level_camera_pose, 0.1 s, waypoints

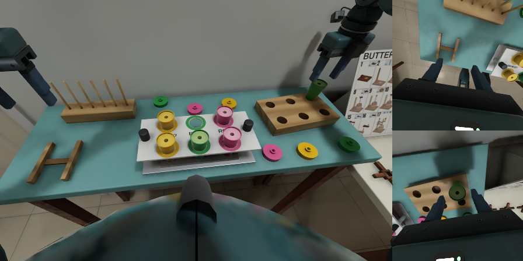R 392 298 469, 0 100 0, 97 0 23, 62. L -328 220 263, -1 100 0, 99 1 12, 68. Base. Head 0 50. Camera 418, 0 77 64, 100 0 0
R598574367500600500597500523062 L418555316499600500599501512068 B500500500 E500500

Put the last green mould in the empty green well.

R598581367 L418555316500600500599500512068 B500501500 E501499
